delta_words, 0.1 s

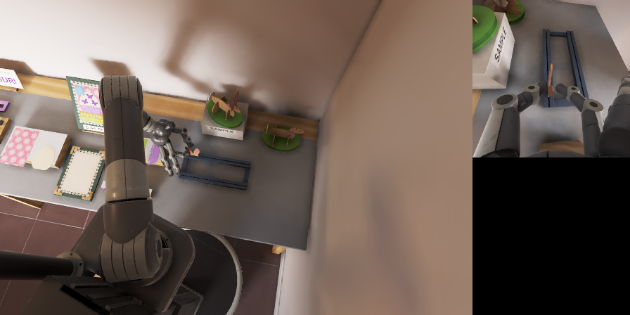R -212 1222 531, 71 66 -25, -26 -8 -96, 17, tips 0 -21 175, 30 125 157, 0 19 178, -30 125 157. Base. Camera 1308, 0 93 37, 100 0 0

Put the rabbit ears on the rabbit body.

R down 18 tipaway 0 close 7t500504500i500501499m500496500
